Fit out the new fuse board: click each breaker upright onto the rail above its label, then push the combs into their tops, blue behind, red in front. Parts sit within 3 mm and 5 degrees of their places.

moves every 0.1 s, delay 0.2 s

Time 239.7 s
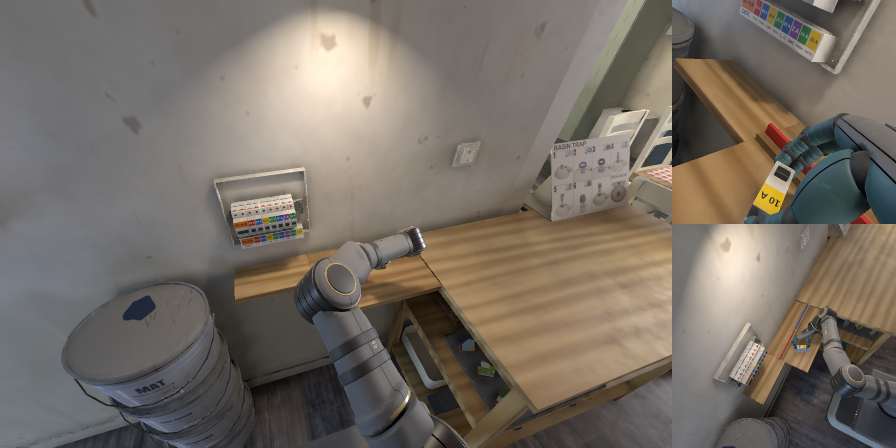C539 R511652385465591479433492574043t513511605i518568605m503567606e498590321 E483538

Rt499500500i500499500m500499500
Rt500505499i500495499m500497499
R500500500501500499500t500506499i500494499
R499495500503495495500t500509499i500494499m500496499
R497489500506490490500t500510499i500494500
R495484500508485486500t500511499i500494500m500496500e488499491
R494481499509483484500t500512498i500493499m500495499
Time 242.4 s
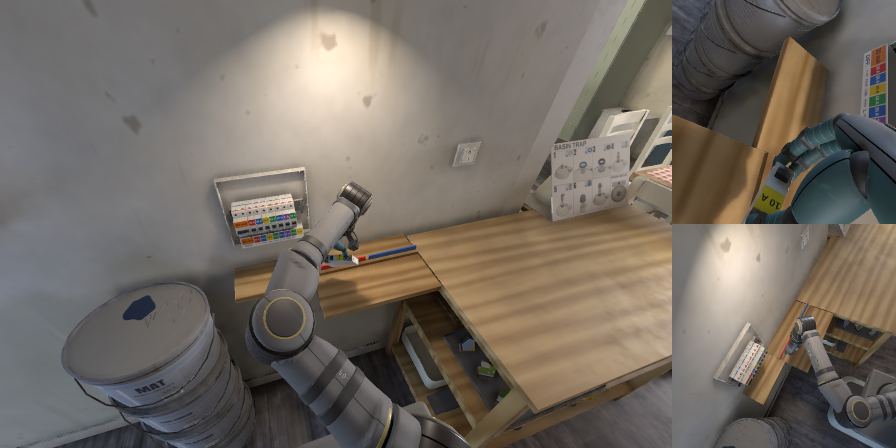C539 R500633384536592514407533516040t513512604i518565605m503565605e480589304 E483538

R486485498508482484500
R486486497508481484500
R486487498508481484500t502515498i499491499
R487487497509481483500
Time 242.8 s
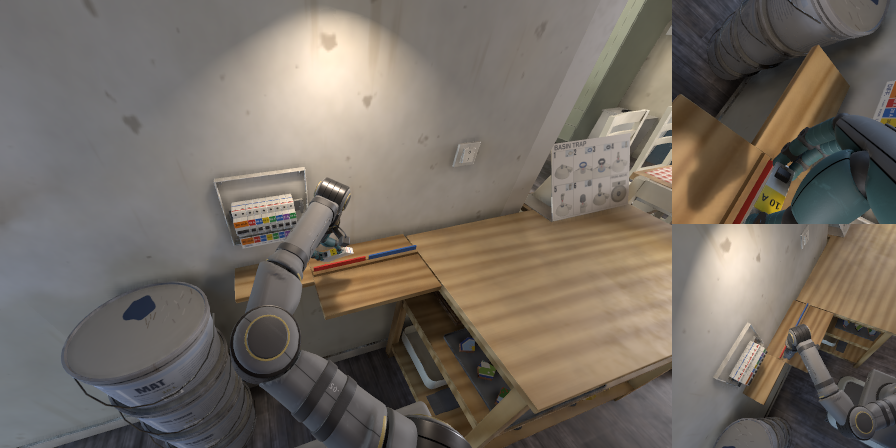C539 R496628383547583530413549502040t513512604i518565605m503565605e476590298 E483538

R488487497509481483500
R489487497509481483500
R489488497508481484500e489512481
R489488498508481484500
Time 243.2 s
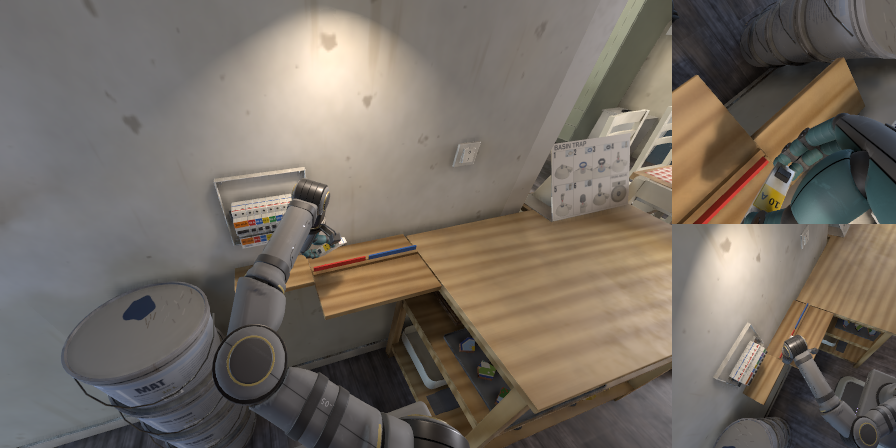C539 R492624383553570548424564490040t514513605i517566605m503565605e472593292 E483538

R490489498508481484500
R491489498509481484500
R492489498509481484500
R492490498509481484500
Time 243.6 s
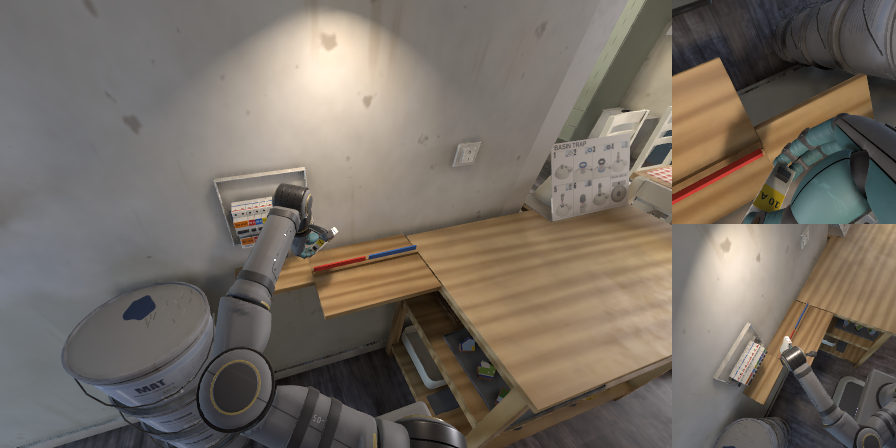C539 R488620383552556564439577482040t514513605i517566605m503565605e469596286 E483538

R492491498509481484500
R493491499509481484500t499514498
R494492499509481484500
R496492500509482484500
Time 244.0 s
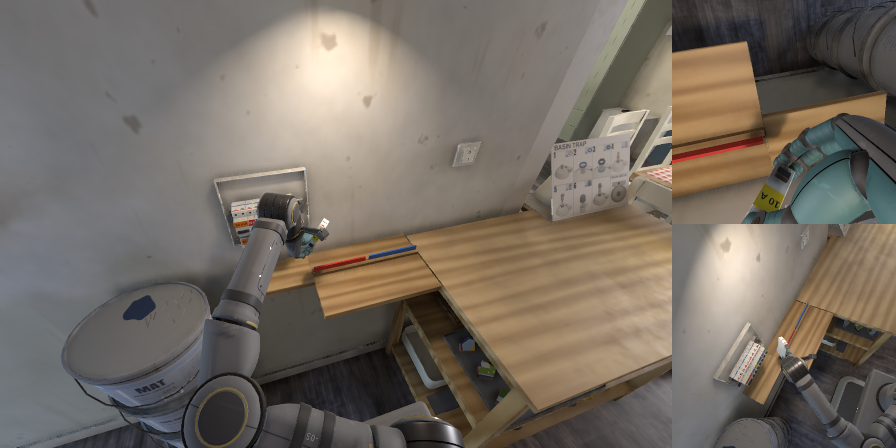C539 R485617383544539581459589480040t514513605i517566605m503565605e467599279 E483538

R496493501509482484500
R497494501509481484500
R497495502509481484500
R498497503509481484500
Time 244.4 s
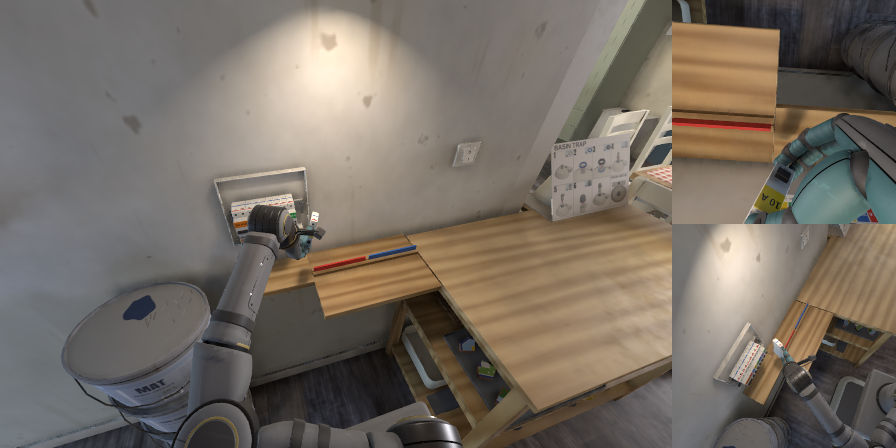C539 R483614383534526590476595482040t513513605i517566605m503565605e466603274 E483538

R499498504509481484500
R500499505509482485500e499511488
R501499504507487489500e499510491
hold
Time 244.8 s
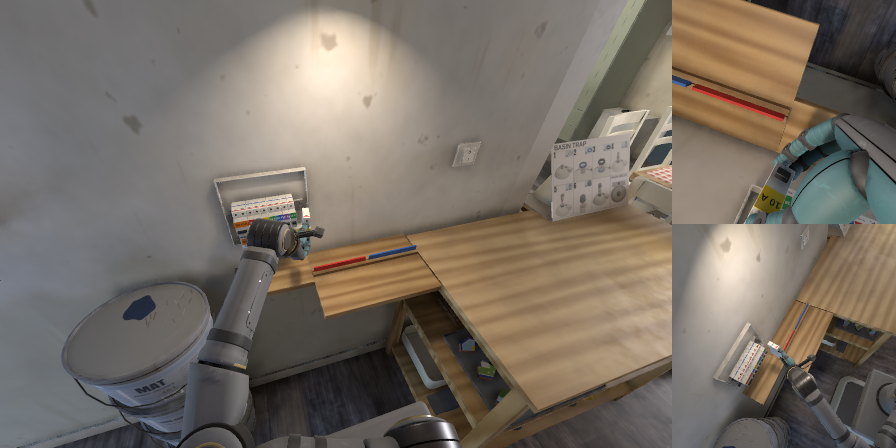C539 R482613384518512598496599488040t513513605i517565605m503565605e465605269 E483538

hold
hold
hold
hold
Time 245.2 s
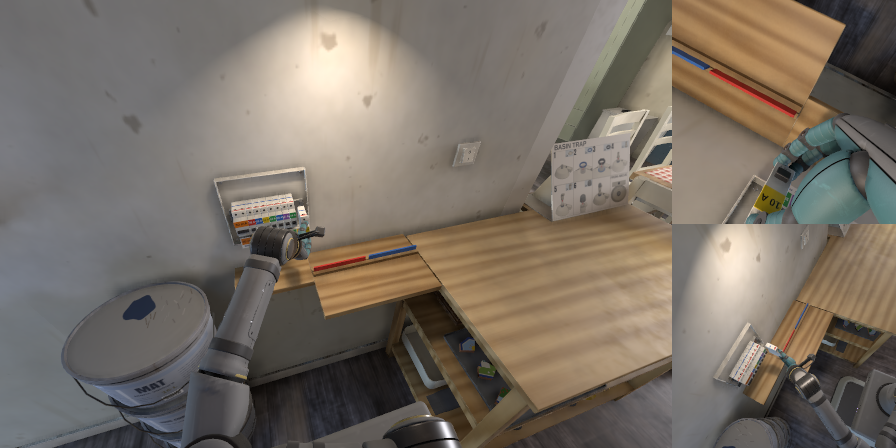C539 R482613385512508599502600492040t513513605i517565605m503566605e465607267 E483538

R497500513501499501500
R493500525
R489500532502499501500
R488500531t502514498
R490500526
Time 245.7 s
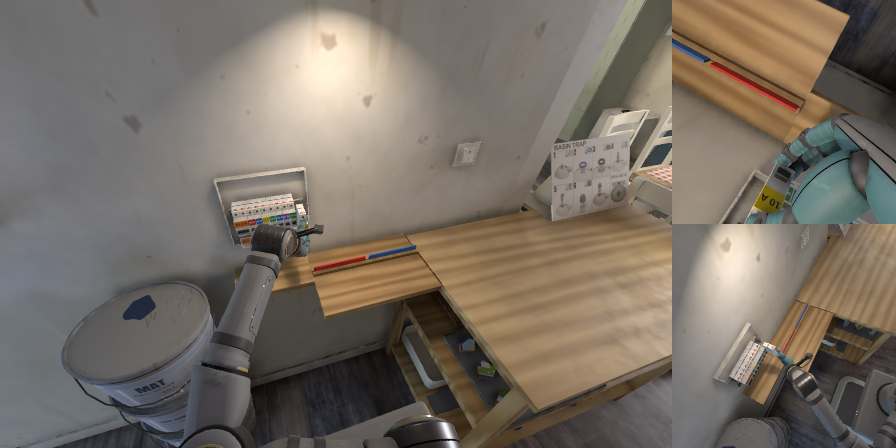C539 R480613390512507599502600493040t513513605i517565605m503566605e465606272 E483538

R492500521
R494500518
R496499516
R497499511
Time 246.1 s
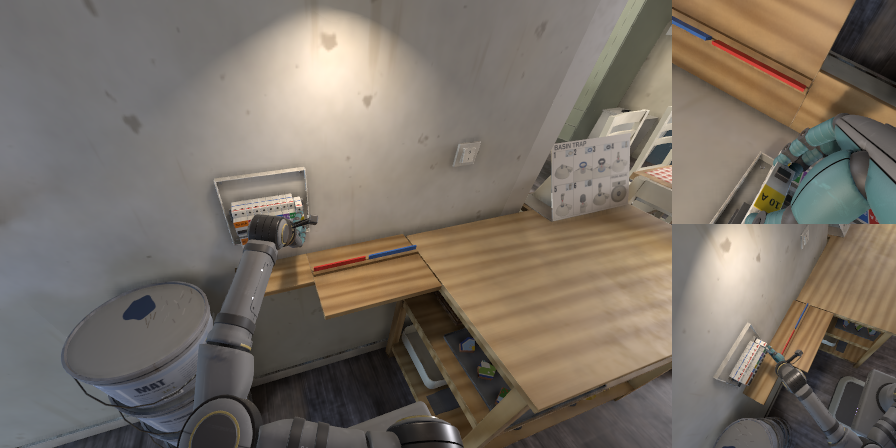C539 R477613398511506599502600494040t514513605i517565605m503565605e466606278 E483538

hold
hold
R500499501
hold
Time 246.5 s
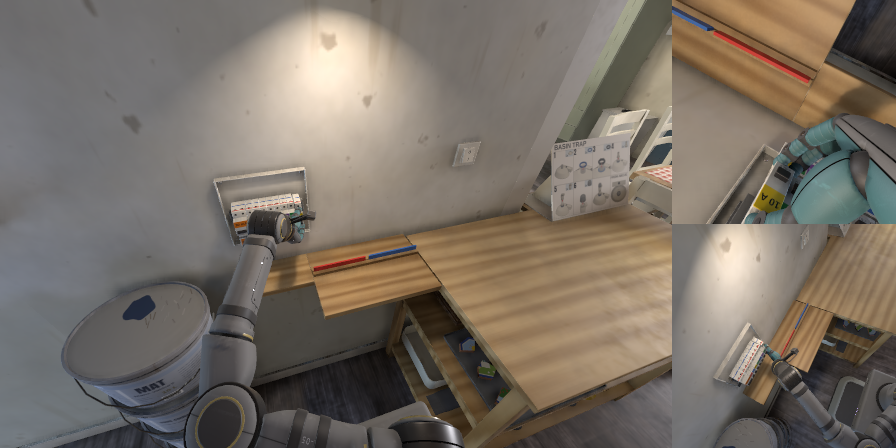C539 R476613400511506599502600494040t514513605i518565605m503565605e466606281 E483538

hold
R498499505500499498500
R496499509501498496500
R495499512501498493500
R496500513501498492500
R496500515500499492500
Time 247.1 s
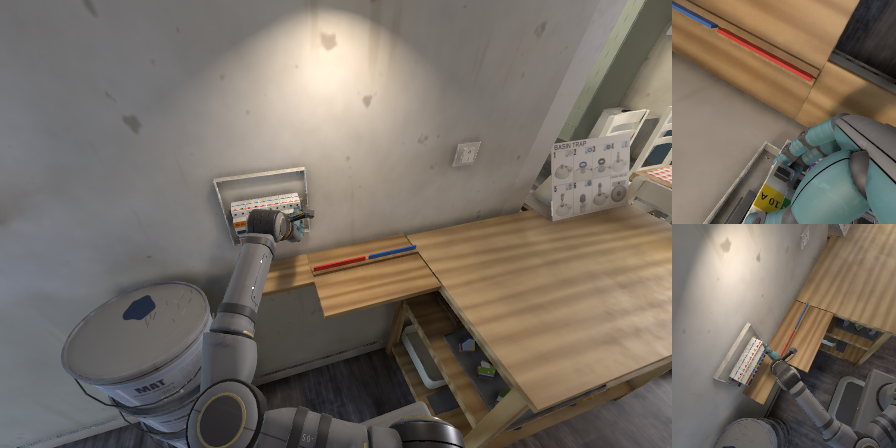C538 R475613402510505599505600494040t515513605i518566606m504565605e466606283 E483538

R496500515
R496500515501500497500
R497501515503499499500
R497501515504499501500
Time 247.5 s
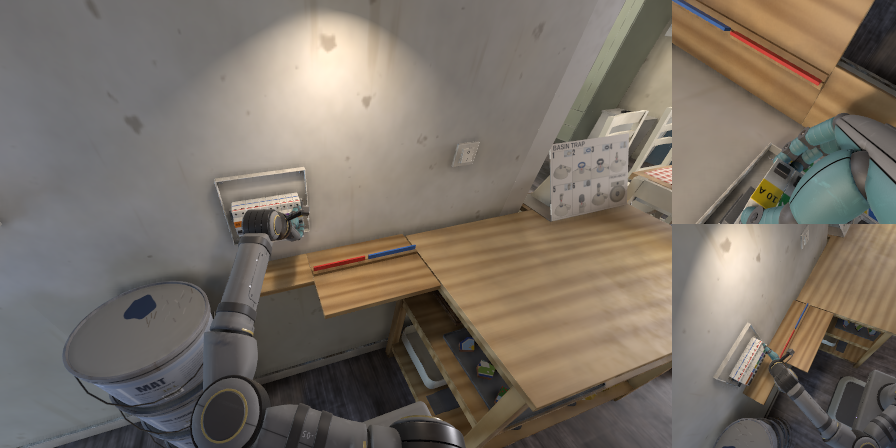C538 R474613404510504599513599495040t518514604i518567606m504566604e466608286 E483538

R498501514504499502500
R499500510502500504500
R501500506500500505500
R503499501498500507500
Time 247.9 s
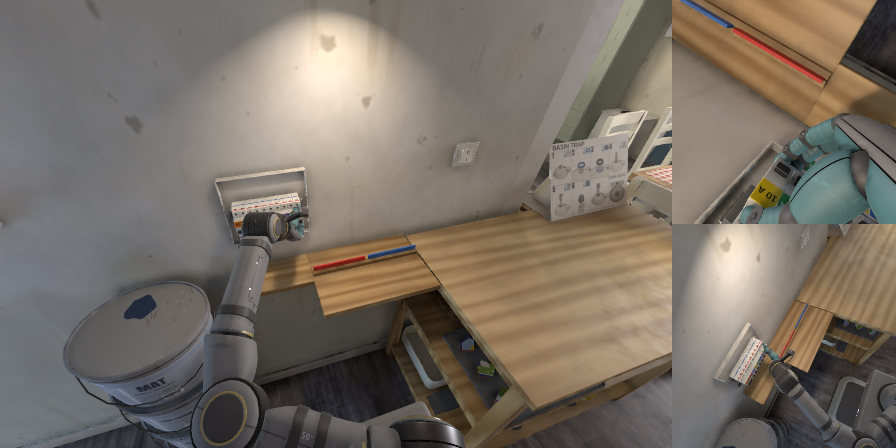C538 R474613404510502599512599497040t518514604i518567606m505566603e466609285 E483538

R504500497497500508500
R504500496
R503500497
hold
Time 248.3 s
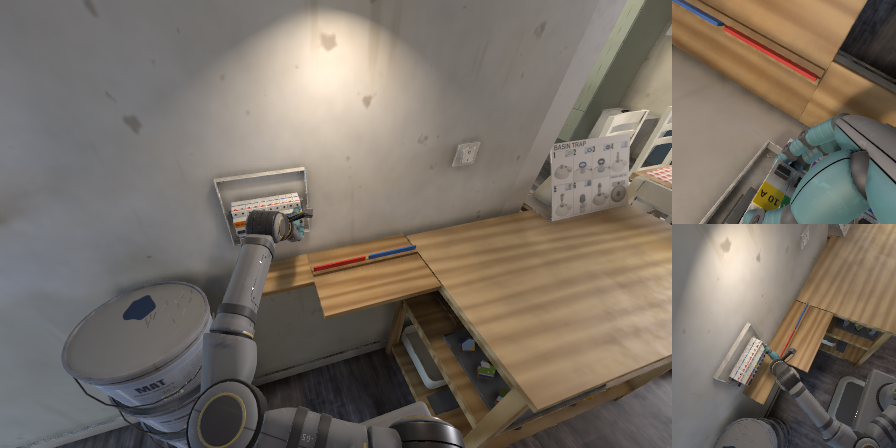C539 R476613401509505599504600494040t514513605i517566606m504566605e466606282 E483538

hold
R501500498500500501500
Rt502514498
hold
Rt502511499i500493499m500495499
R501500499t501504500i500498500m500498500
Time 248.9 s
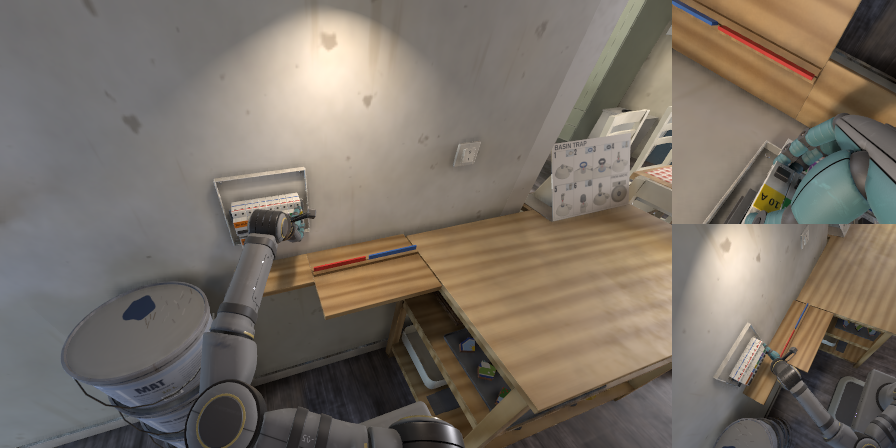C539 R476613401509505599503600495041t514512605i517566606m503566605e466605281 E483538

Rt500499500i500501500m500501500
R501500498t500499500i500502500m500502500
R502500497499501501500t500499500i500502500m500502500
R504501494499505507500t500498500i500502500m500502500e499503497
R507502493499510513500t500495500i500505500m500505500e499502497
R510503493499514518500t500493500i500507500m500507500
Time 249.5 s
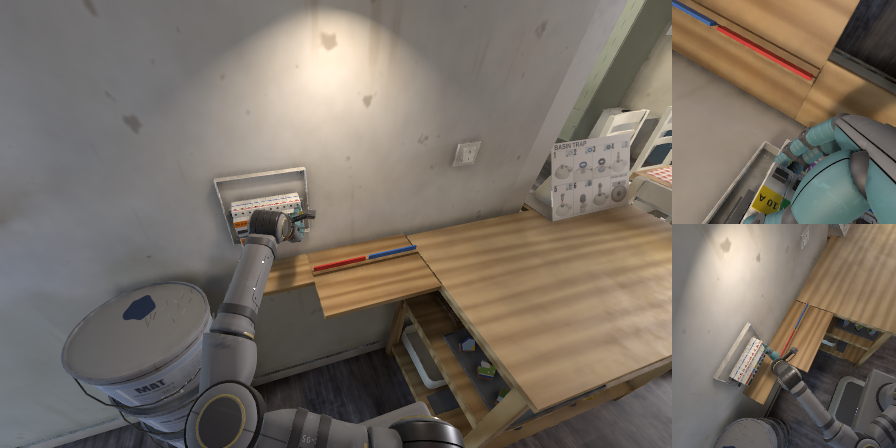C539 R476613401510506599503600494045t514510605i517568606m503568606e466605281 E483538

R514505495499516521500t499504500i500497500m500496500
R517507497499516521500t499511500i500490500m500488500
R521509499499516522500t499510499i500491499
R523510501499516522500t500510499i500490499m500487499
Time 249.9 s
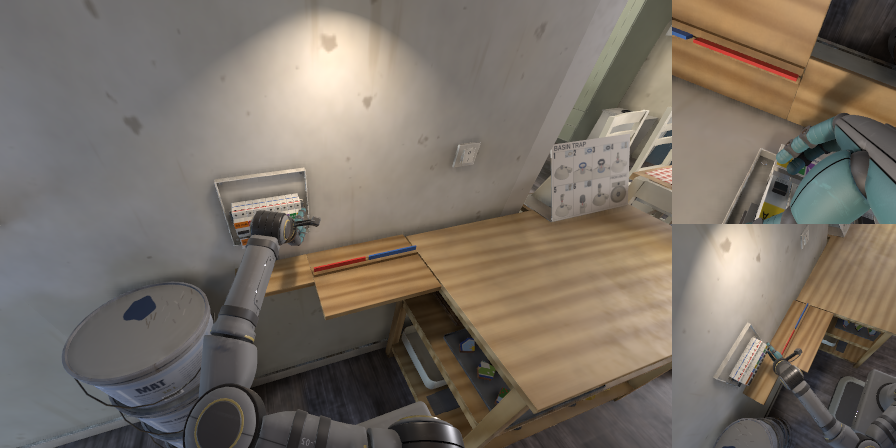C539 R480615398524510597481598494044t513511605i517568606m503567606e466606281 E483538

R526512503499517522500t500510500m500494500
R528513504499517522500t500508500m500495500
R529513505499517522500t500503500i500496500
R531513506498516522500t500502500i500496501
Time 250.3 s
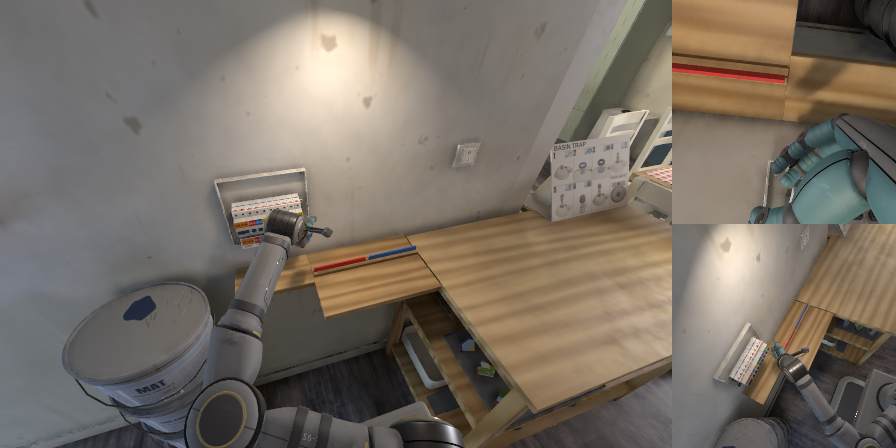C539 R486618398536517592461592498024t513521605i517559605m503556605e467603283 E483538

R532513507498516522500t500499500i500501501
R533513508498516522500t500505499i500499499m500498499
R533513508498516522500t500501500i500498500m500499500e508491518
R534512509499516522500
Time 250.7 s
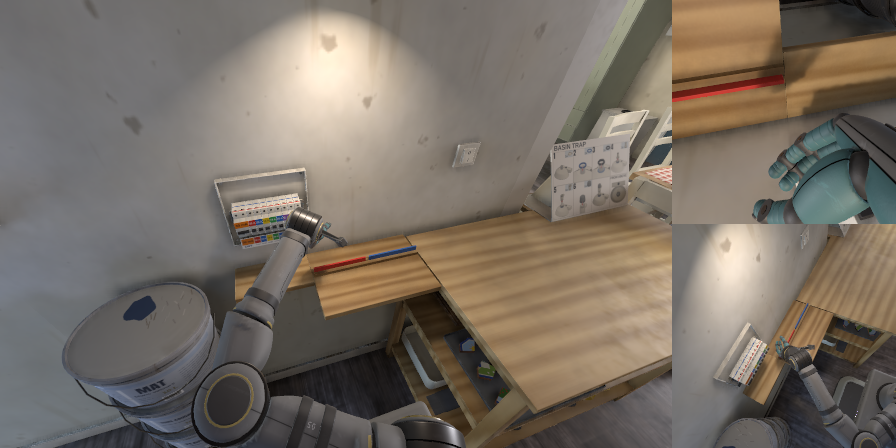C539 R496623400546528584441580506019t513523605i517556606m503554606e469600287 E483538

R534512509499516522500m500501500
R534512509498516522500
R534512509498516522500
R533511509498516522500
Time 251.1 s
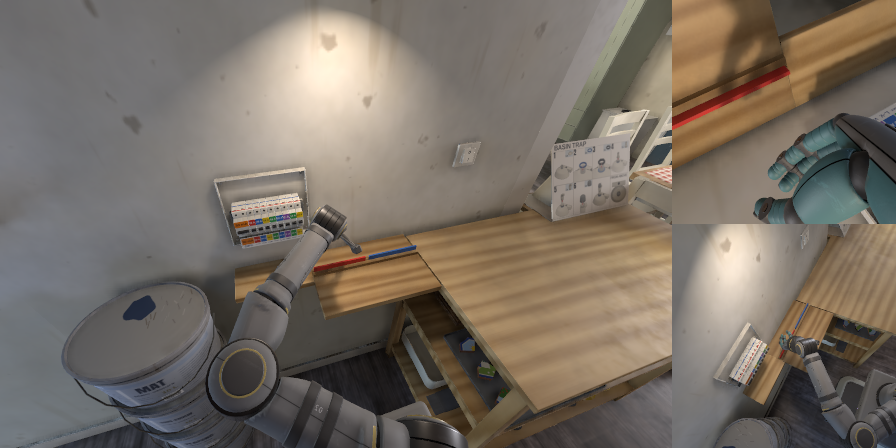C539 R507627402552542574424562518017t513524605i517554606m503554605e472596294 E483538

R533511510498516522500
R533510510498516522500e518491525
R533510509498516522500e519493525
R532510509498516522500
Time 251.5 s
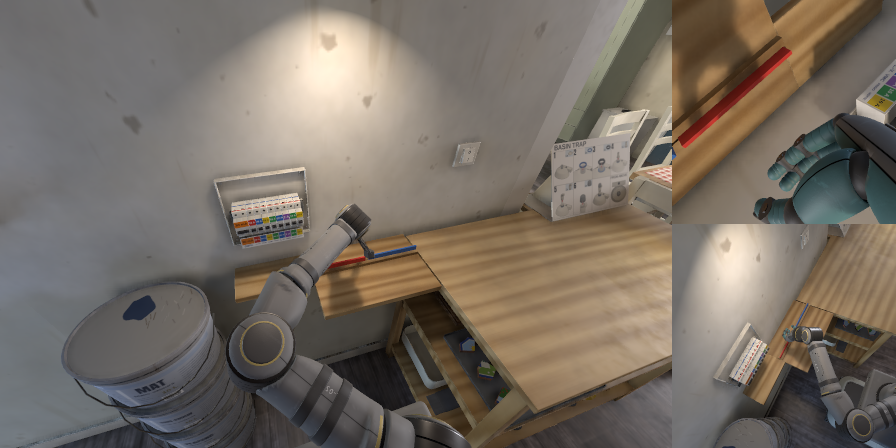C539 R517631405552556564415544530017t513524605i517554606m503554605e477592301 E483538

R531509509498516522500
R531509509498516522500
R531509509498517521500
R530509508498517521500
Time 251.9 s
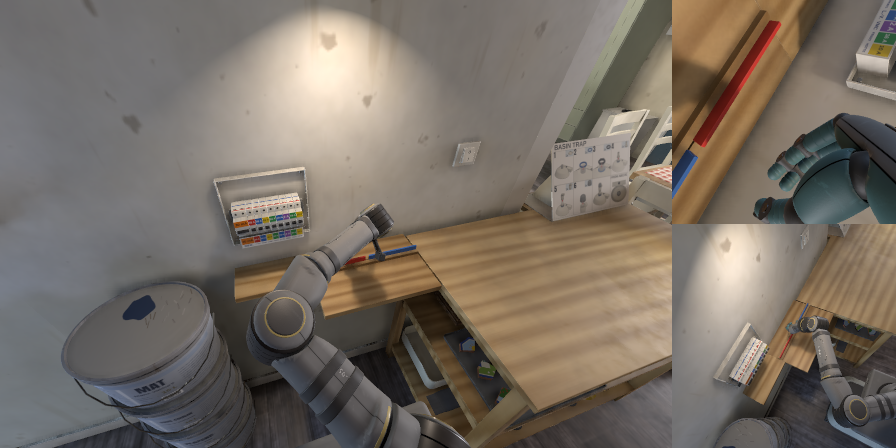C539 R526634407548568555414527543017t513524605i517554606m503554605e483590309 E483538

R528509508497516521500
R527509508497516522500
R526509508498516522500
R525509507498517522500
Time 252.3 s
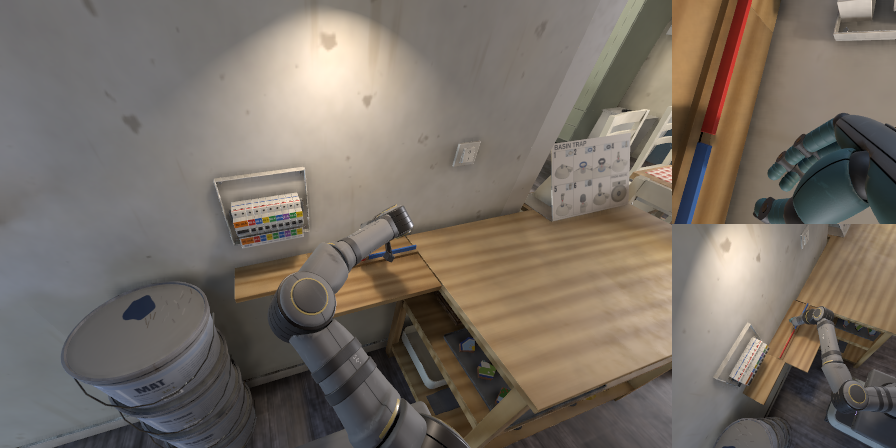C539 R534637409541580545419509557017t513524605i517554606m503554605e491588315 E483538

R524508507498517522500e523501517
R523509507498517522500
R522509507497516521500
R519510506497516521500
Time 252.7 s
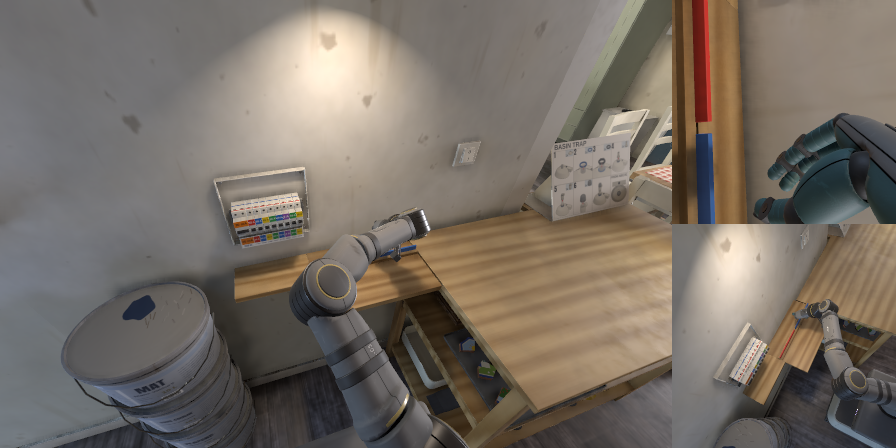C539 R542641412526590536432491573017t513524605i517554606m503554605e498587320 E483538

R517509506497516521500
R515510505498517521500
R513510505498517522500
R511511505498517521500
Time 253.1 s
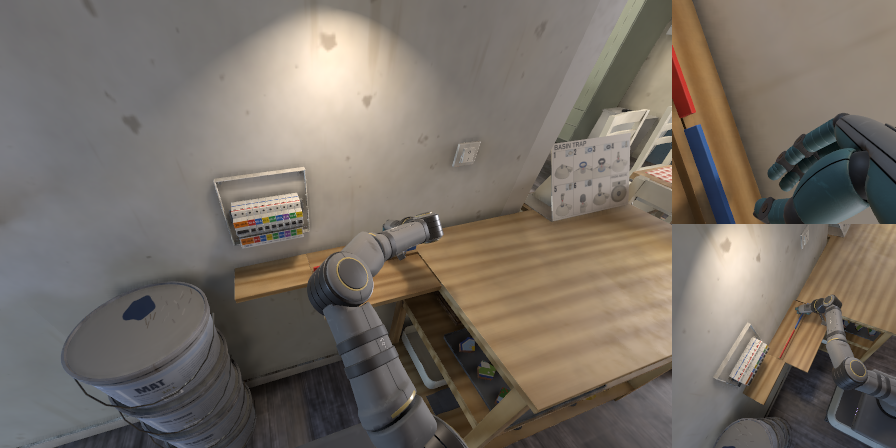C539 R547644413511595530449480584017t513524605i517554606m503554605e505588324 E483538

R508510504498516520500
R505508503498512515500
hold
hold
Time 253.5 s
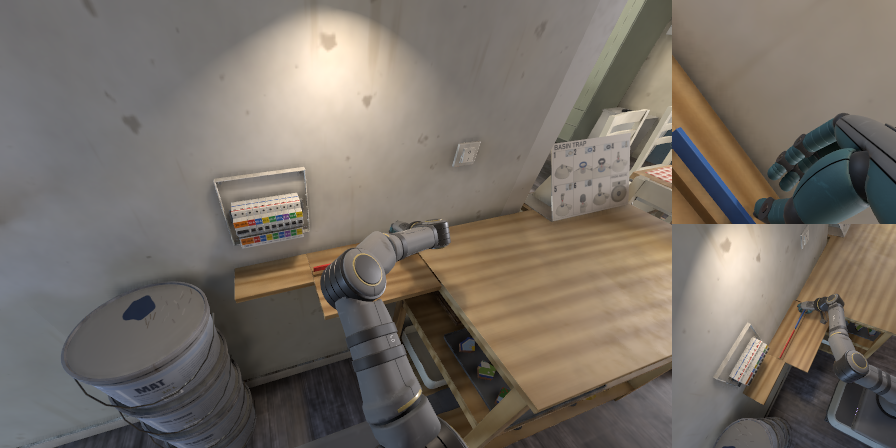C539 R549648414495596527469473591017t513524605i517554606m503554605e509588326 E483538

hold
hold
hold
R500510503e499509504
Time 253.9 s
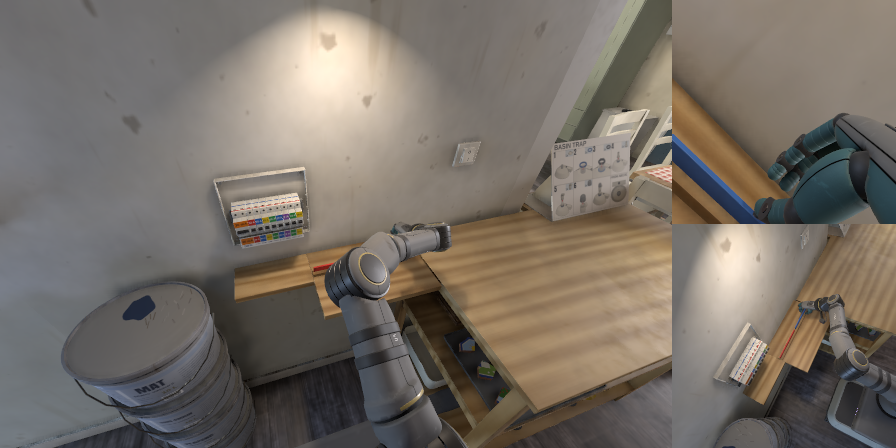C539 R550648415492596527472472592017t513524605i517554606m503554605e510588326 E483538

R499521506
R498529508
R498530508
R498524507
R498519505
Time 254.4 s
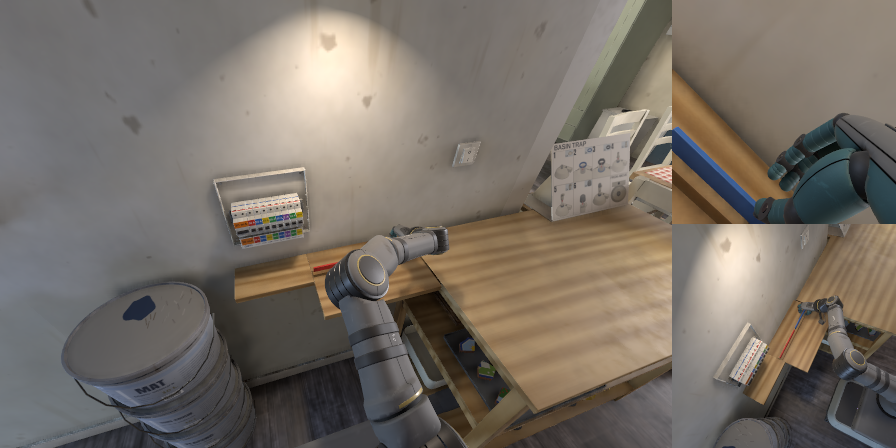C539 R549655416492596526472472592017t513524605i517554606m503554605e510593328 E483538

hold
R500506501
hold
Rt500503500i500495500m500497500
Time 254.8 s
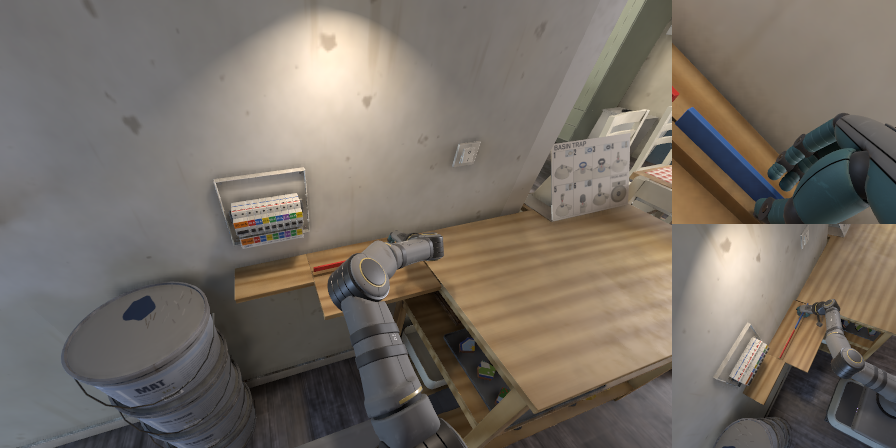C539 R549660418492596527472472592017t513524605i517554606m503554605e511595330 E483538

Rt500505500i500493500m500495500
Rt500505500
Rt500505500m500495500
Rt500503499i500496499m500499500
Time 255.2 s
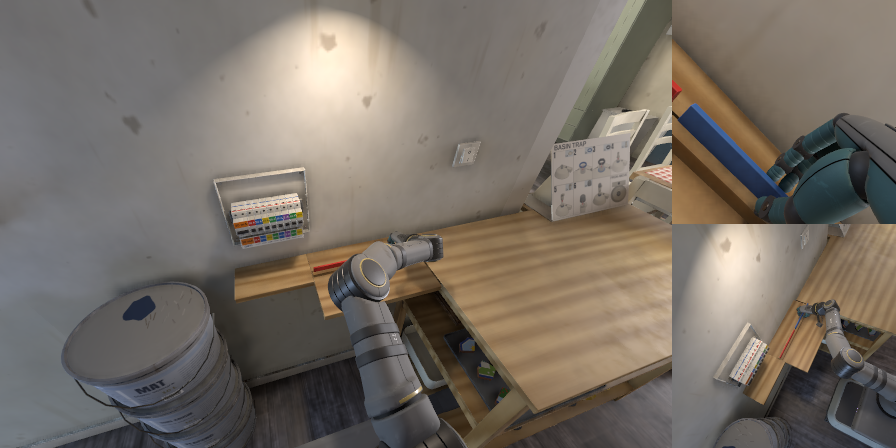C539 R549660418493596527472472592008t513528605i517548606m503550605e511596330 E483538

Rt500504499i500496499m500499500
Rt500504499i500495499m500499500
hold
R500499500
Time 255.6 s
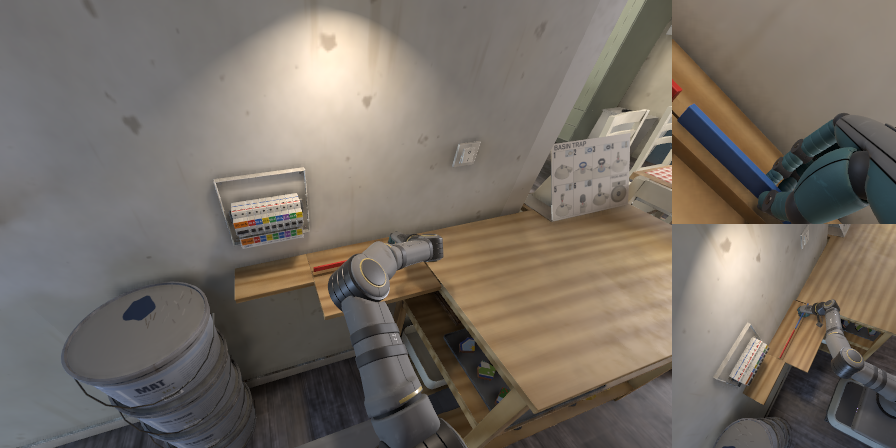C539 R549660418493596527472472592004t513531604i518546606m503548605e511596330 E483538

R500497500
R500493500
R500487500
R500482500
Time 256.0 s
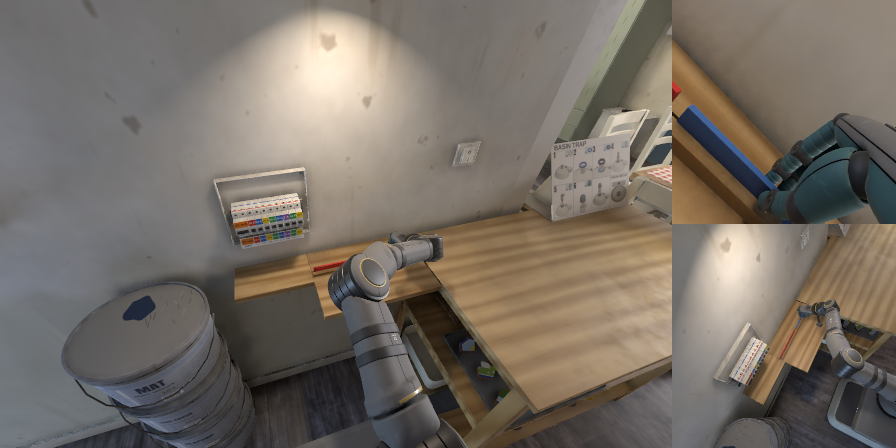C539 R549659418493596527472472592004t513530605i518546606m503548605e511595329 E483538

R500476500
R500473500
R501478500t501503499
Re499497498
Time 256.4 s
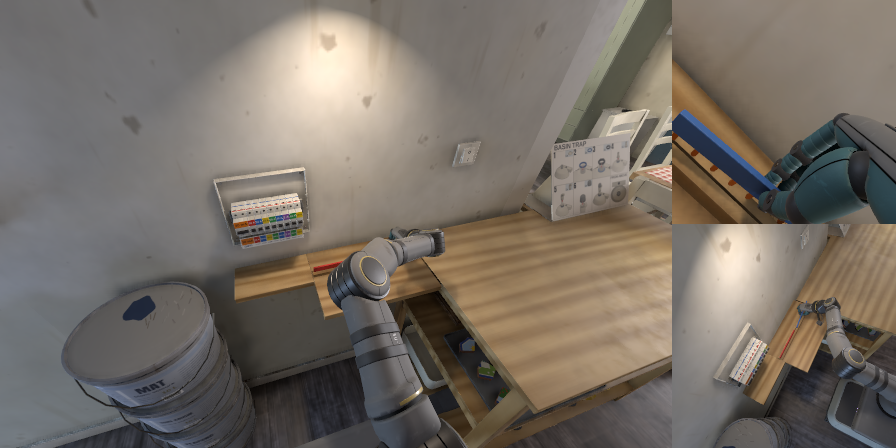C539 R549654418493596527472472592003t512530605i518545606m503548605e511592328 E483538

Ri500498499
Rt501504499i500497499
Rm500499499
Rt501505499
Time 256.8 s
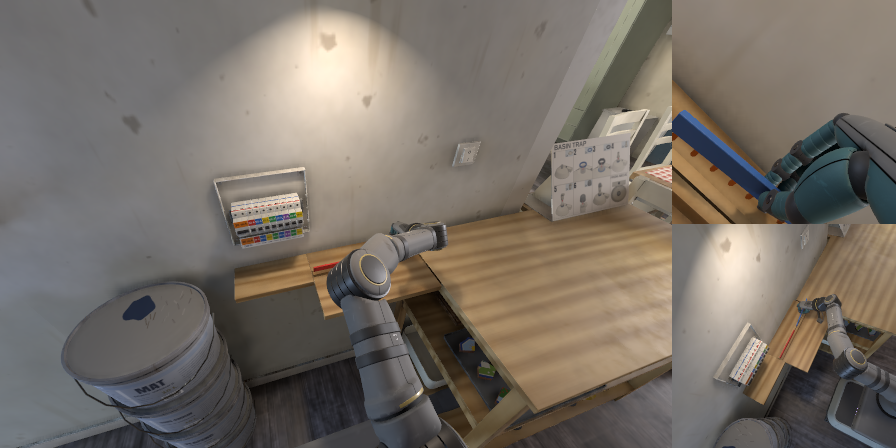C539 R549650418493596527472472592004t513530604i518545606m503548605e511591328 E483538

R499499500
R493493497501500501500
R486485493
R476476488502500502500
